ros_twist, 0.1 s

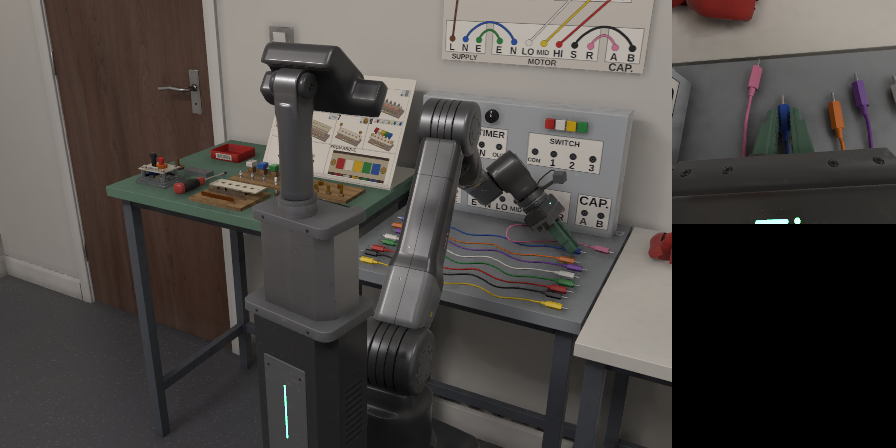R 654 -81 17, 12 -70 -71, -99 -16 0, 12. Base. Camera -792 -582 671, 71 59 -38, 63 -77 -2

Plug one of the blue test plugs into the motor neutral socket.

twist: {linear: {x: -0.001, y: 0.003, z: 0.011}, angular: {x: 0.00, y: 0.02, z: 0.08}}
gripper: {position: 0.000}
cmd_vel: {linear: {x: 0.000, y: 0.000}, angular: {z: 0.00}}
